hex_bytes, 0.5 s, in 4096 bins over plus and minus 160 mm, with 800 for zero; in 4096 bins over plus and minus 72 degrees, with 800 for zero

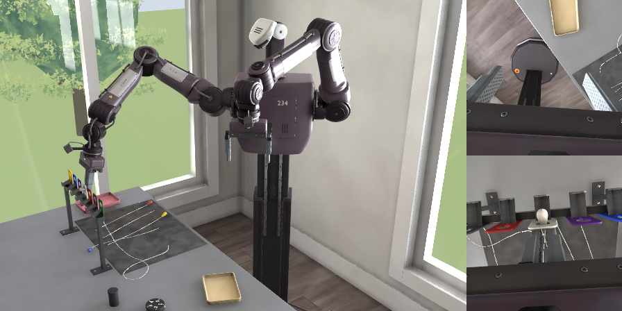R -527 804 1724, -17 98 -13, -57 0 82, 7. L 44 604 1505, 0 100 0, -99 0 11, 110. Camera 1049, 0 37 93, 100 0 0

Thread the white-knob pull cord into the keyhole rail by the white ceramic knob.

805801800800800800D36800800800800800800000
